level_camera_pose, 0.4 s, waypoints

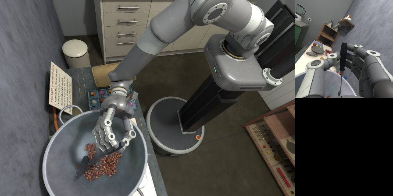R -8 508 114, 2 -12 -99, -87 -49 4, 10, tips 0 -19 176, 30 15 177, 0 14 177, -30 13 177. Base. Camera 950, 16 86 49, 98 -18 0
R498627279502488401413451504010t500500500i500500500m500500500r500500500 B500500500

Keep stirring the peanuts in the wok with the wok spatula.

R496629278501479402415448510000t500527487i500485494m500480490r500487495
